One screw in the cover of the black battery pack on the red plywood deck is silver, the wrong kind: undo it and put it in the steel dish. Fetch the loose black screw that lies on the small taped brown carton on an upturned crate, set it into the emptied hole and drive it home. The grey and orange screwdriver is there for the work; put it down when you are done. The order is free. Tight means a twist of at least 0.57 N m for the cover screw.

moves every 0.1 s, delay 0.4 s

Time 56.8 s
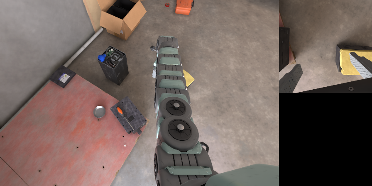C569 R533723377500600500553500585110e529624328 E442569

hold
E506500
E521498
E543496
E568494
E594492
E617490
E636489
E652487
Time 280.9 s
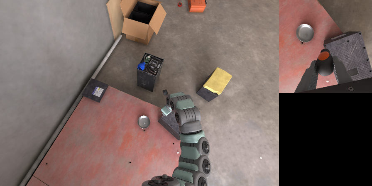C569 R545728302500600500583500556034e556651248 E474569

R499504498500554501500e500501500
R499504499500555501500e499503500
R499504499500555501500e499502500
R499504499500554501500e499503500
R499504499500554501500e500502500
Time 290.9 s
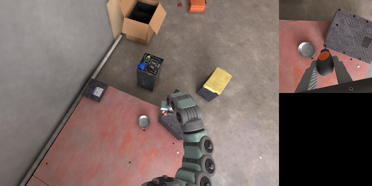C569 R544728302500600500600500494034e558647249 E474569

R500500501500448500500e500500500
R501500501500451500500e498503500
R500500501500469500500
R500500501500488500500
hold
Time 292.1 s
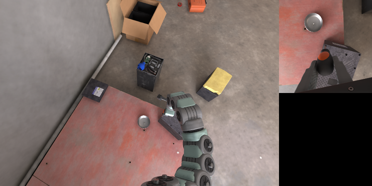C569 R545729303500600500526500596034e558648250 E474569

hold
R500503500
hold
hold
R500503499501519500500
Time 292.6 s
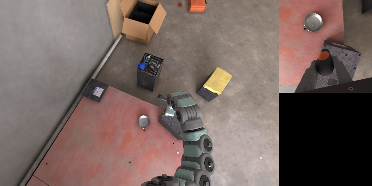C569 R545729303500600500526500596034e557648250 E474569

R500504499501539500500
R499504498501547500500
R499504498501548500500
R500504498501549500500e498505496
R500504499501546500500e499503498
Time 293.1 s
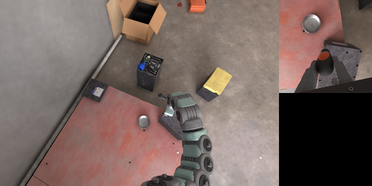C569 R545729303500600500544501590034e557648250 E474569

R500504499501529500500
R500504499501512500500
hold
hold
hold
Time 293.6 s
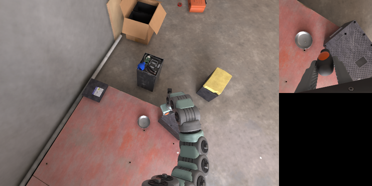C569 R545729303500600500596500530034e555652249 E474569

R500505499501504500500
R500505499501508500500
R500506499501520500500e501500497
R499506498501532500500e500502497
R499506498501537500500e500503496
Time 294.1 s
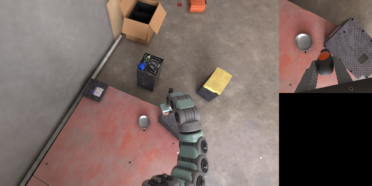C569 R545729303500600500597500525034e555652249 E474569

R500506498501536500500e501502496
R500505498501524501500e501502496
hold
hold
hold
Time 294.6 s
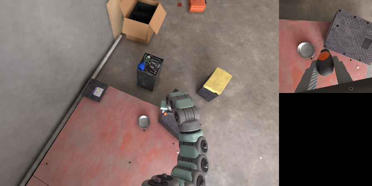C569 R544729303501600500598499480034e555652250 E474569

R500507499501505500500
R500508498501509500500
R500508498501517500500
R500508498501522501500
R499508498501517501500
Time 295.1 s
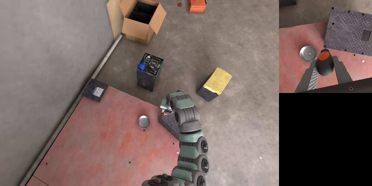C569 R545729303500600500594500467034e555652249 E474569

R499508497501508500500
R499508497
hold
hold
R499508497501504501500e502501495
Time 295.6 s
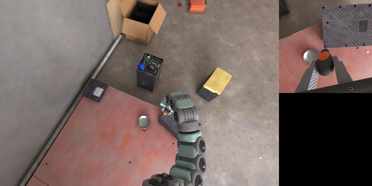C569 R544729303500600499583499445034e553653250 E474569

R499508497501510501500e504499496
R499508497501525501500e501503495
R499508497501537500500e499504496
R499508497501528500500
R499508497501513501500
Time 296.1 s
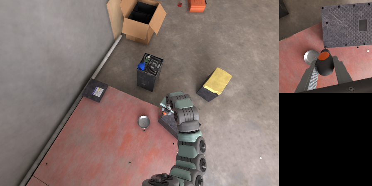C569 R545729303500600500582499442034e553653250 E474569

hold
hold
R499508497
R499508497501503501500
R499508497501506501500
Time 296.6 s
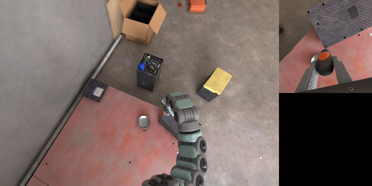C569 R544729303501600500555500417034e554653249 E474569

R499508497500517501500e500503496
R499508497500534501500e500503497
R499508496501535501500e499505495
R499508496501521501500
hold
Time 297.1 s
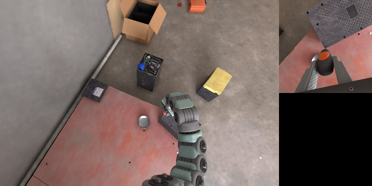C569 R545729303501600500551500414034e554653249 E474569

hold
hold
R499508496501506500500
R499508496501509501500
R499508497500512501500e501502497
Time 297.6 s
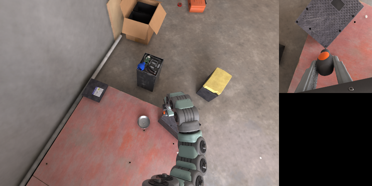C569 R545729303500600500519500402034e554653249 E474569

R499508497500513501500e503499498
R499508497500510501500e502501497
Re501503496
hold
hold
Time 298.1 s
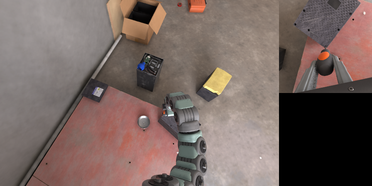C569 R545729303501600500509500400034e554653249 E474569

R499508496500506501500
R499508496500509501500
R499508496500512501500
R499508497500514501500
R498508497500511501500
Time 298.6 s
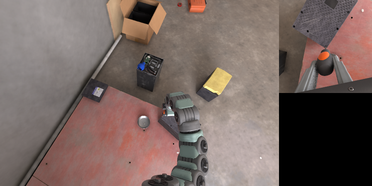C569 R545729303501600500505500400034e554652249 E474569

hold
hold
R499508496
hold
R499508496501505501500
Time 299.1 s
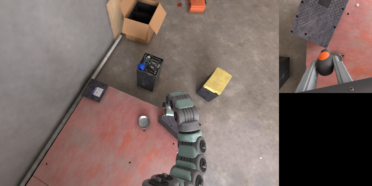C569 R545729303501600500489500401034e553653250 E474569

R499508496501510501500e500503495
R499508496501514501500e502501497
R499508497500516501500e503499498
R498508497500514501500
hold
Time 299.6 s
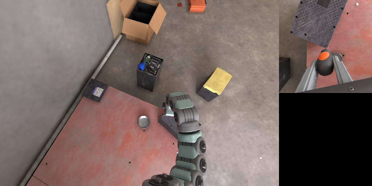C569 R545729303501600500486500401034e553653249 E474569

hold
hold
R499508497500503501500
R499508497500506501500
R499508496500511501500
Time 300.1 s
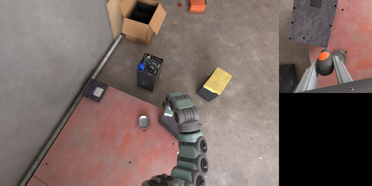C569 R544729303501600500470500405034e554652249 E474569

R499508496501514501500
R499508496501516501500
R499508497500514501500
hold
hold
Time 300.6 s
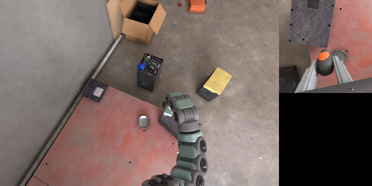C569 R544729303501600500463500407034e554652249 E474569

R499508496501503501500
hold
hold
R499508497500507501500
R499508496500511501500
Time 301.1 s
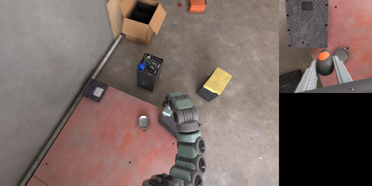C569 R544729303501600500452500412034e553654249 E474569

R499508496501513501500
R498508496501513501500
R498508497500509501500
R498508497500505501500
hold
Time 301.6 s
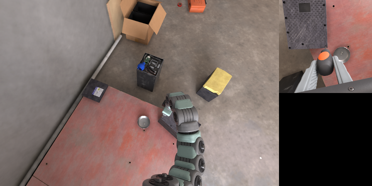C569 R545729303501600500446500416034e553654249 E474569

hold
R499508497500507501500
R499508497500512501500
R498508497501514501500
R498508496501513501500e499504496
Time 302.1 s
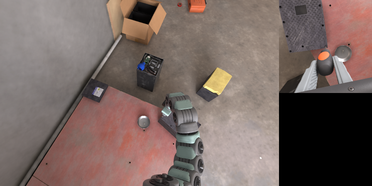C569 R544729303501600500438501421034e552655249 E474569

hold
R499508497500505501500
hold
hold
R499509497500504501500
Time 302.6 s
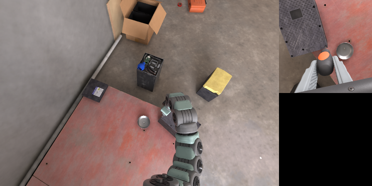C569 R544729303501600500427501432034e551656248 E474569

R499510497500506501500
R498510497501510501500
R498510496501513501500
R498511496501515501500
R498511496501516501500
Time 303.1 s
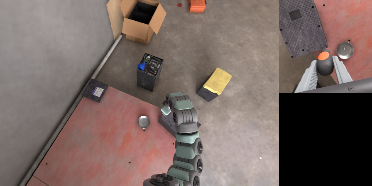C569 R545730303501600500425500433034e551655249 E474569

hold
R499511495500507501500
hold
hold
R498510495500509500500
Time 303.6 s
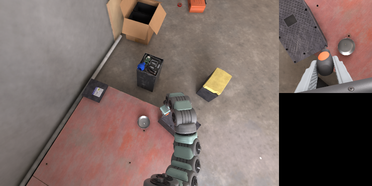C569 R544730303501600500414501448034e550657248 E474569

R499510495500515500500
R499511495500518501500
R500510495501517501500
R499510495501512501500
hold
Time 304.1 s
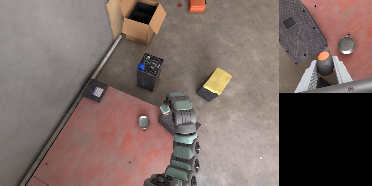C569 R544729303501600500411501455034e549657249 E474569

R499510496500504501500
hold
hold
R499504495
R499497495
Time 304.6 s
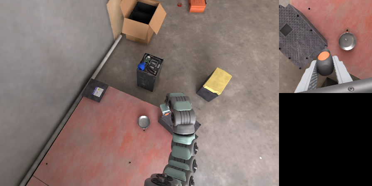C569 R544730303500600500405500469034e547659249 E474569

R499491496e503496500
R499487499499501500500e504493503
R500491501
hold
hold
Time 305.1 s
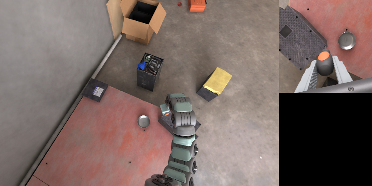C569 R544728302500600501404500472034e547659248 E474569

hold
R510497494500479500508
R521494487500459500500
R527494483500451500500
R525494484500450500500e528480483
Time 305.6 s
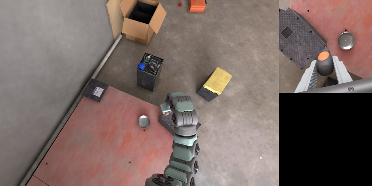C569 R544725302500600500404500473034e548657248 E474569

R524495484500450500500e526480484
R525497484499451499500e521481483
R525499484500451500500
R524500484500450500500e513492484
R525501484500450499500e507500484
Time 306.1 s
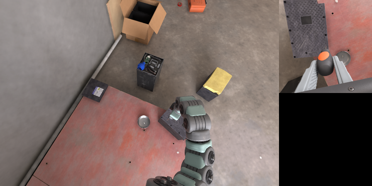C569 R555722295500600501450500414034e559650242 E474569

R525501484500451499500e505503485
R525501485500451500500e507501486
R525501485499450500500e507500487
R525501484499450499500e505501487
R524501484500450499500e506499486
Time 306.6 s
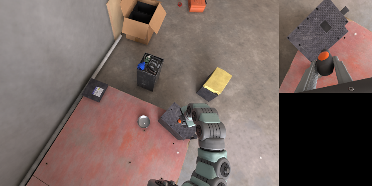C569 R568722287500600500538500408034e568644233 E474569

R524501484500450499500e506499487
R525501484500450499500e504502488
R525501485500450499500e505500489
R524502485500450500500e505501490
R523504484499453499500e505500491
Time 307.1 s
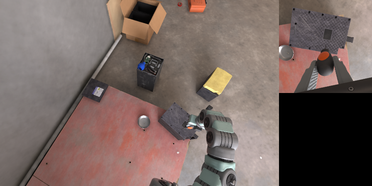C569 R582723278500600500597500475034e571644225 E474569

R519507486499460499500e504501493
R511510491500475499500e501504496
R503511498500490500500
R494508506
R487504514
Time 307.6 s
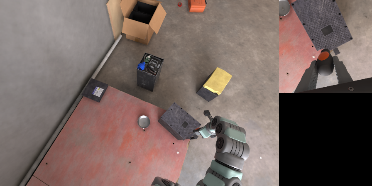C569 R595724270500600500581500559034e574645219 E474569

R480504520
R475506523
R472511528
R468516531
R466522532
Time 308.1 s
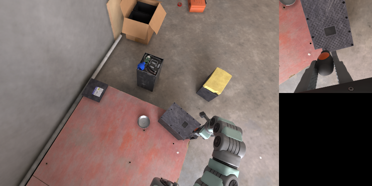C569 R593728272501600500570500571034e573647221 E474569

R466528533
R468533532
R470536532
R473541528
R477544524
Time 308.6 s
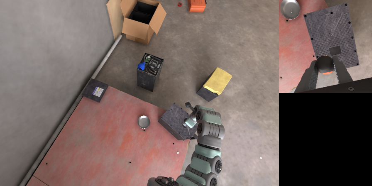C569 R577736288500600499571500571035e566653234 E474569

R481544520
R486542516
R491537511
R495530508
R497523504
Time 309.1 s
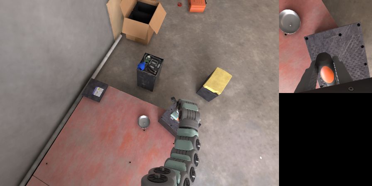C569 R562759303499600499570501571035e553664252 E474569

R499516504
R500509503501500499500
R500503500
hold
hold
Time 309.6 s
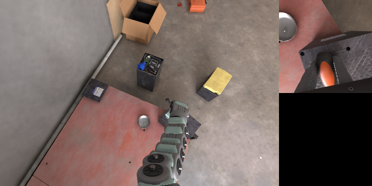C569 R558776307500600500571500571034e543669265 E474569

R500503500500500500526
hold
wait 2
R500500501
hold
hold
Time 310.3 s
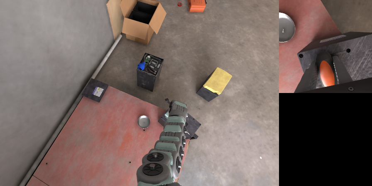C569 R558777307501600500570500571036e542669266 E474569

hold
R500496501
R500488500
R501479499
R501470499
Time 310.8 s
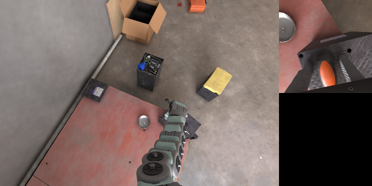C569 R558778307500600500570500571060e541669266 E474569

R500461499500500501500
R500457499
R500456499
R500455500
R501466499
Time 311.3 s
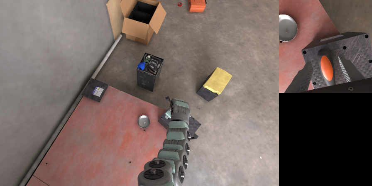C569 R558766307501600501570499571060e545668260 E474569

R500484499
hold
hold
hold
hold
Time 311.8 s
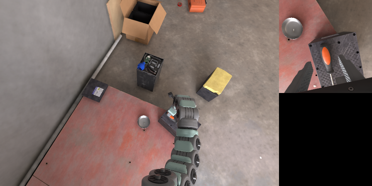C569 R558745307501600501570498571060e552661252 E474569

hold
hold
hold
hold
hold
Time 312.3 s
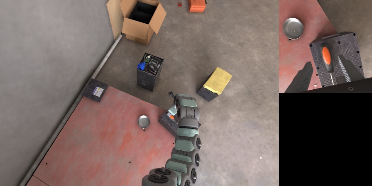C569 R558745307500600500570500571060e552661253 E474569

hold
hold
hold
hold
hold
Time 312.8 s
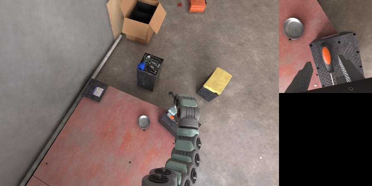C569 R558745307500600500570500571060e552661253 E474569

done
